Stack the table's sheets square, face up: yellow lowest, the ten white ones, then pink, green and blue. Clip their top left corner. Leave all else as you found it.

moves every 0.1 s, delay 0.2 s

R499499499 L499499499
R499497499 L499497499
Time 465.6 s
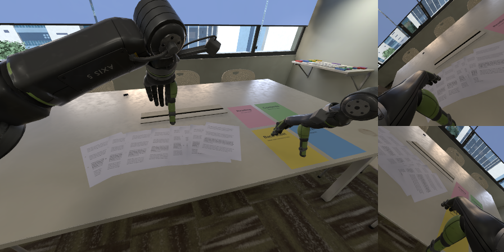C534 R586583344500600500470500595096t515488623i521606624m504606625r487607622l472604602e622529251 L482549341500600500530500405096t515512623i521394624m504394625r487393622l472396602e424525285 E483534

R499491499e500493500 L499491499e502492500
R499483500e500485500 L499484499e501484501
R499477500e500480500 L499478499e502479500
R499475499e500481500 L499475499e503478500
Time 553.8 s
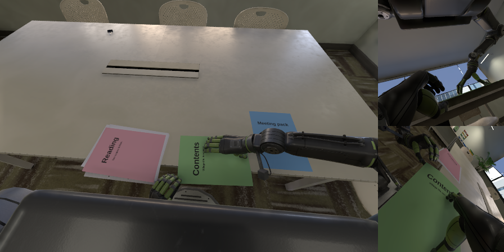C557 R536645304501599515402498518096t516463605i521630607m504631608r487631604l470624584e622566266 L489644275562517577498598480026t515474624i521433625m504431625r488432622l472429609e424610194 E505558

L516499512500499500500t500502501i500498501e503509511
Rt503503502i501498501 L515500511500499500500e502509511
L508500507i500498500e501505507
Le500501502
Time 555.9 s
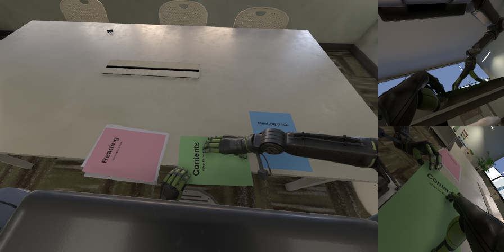C557 R535645304501599515402498518096t515463605i521630607m504631608r487631604l470624584e622566266 L496644280560517578499598479006t519460624i521446622m504432625r488432622l472429609e426614198 E505558

hold
Rt502502501 Li500504499
hold
R501503499 Li499504498
R501495499i500499500 L500498501i499505497
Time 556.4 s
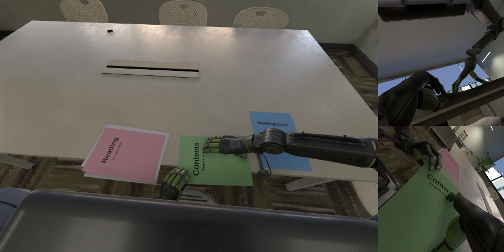C557 R535645304500599515402497518096t515463605i521630608m504631608r487631604l470624584e622566266 L496644280560517578499598479007t519462625i521448622m504432625r488432622l472429609e426614198 E505558

R500484499t502502501 L500495501
R500482500500506501500t501500500i500500499 L500494500i500504498
R501488501500512500500t499498499i500501499 L499494500
R503495501500516500500 L499496500
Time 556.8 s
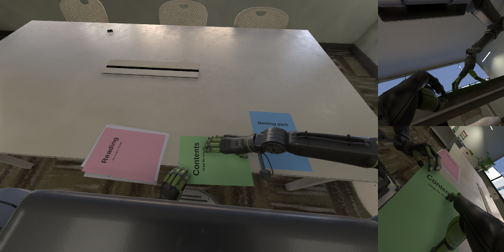C557 R536640303500599515402497520096t516466607i521629608m504631608r487631604l470624584e623564264 L496642280560517578499598479007t518462625i521449621m504432625r488432622l472429609e425613197 E505558

R504498502500518500500t499499500 L499497501
R507498503500519500500 L498489504496498499500
R509498504500519500500 L496477507492496499500
R511499504500518500500 L493471508490495500500
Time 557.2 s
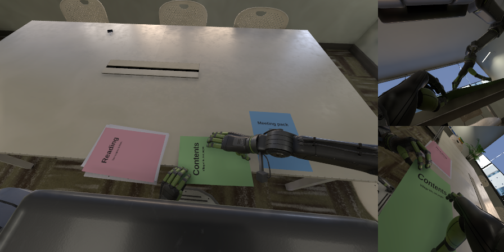C557 R538638304503599514410497543096t515464606i521629607m504631608r487631604l470624584e624568259 L496640281560518578499598478007t518462625i521449621m504432625r488432622l472429609e424612196 E505558

R514499505500518500500 L490470508489495500500
R517499506500518500500 L486473509489496499500
R519499506500519500500 L480477510489496499500
R521500507500519499500 L469483511491498500500
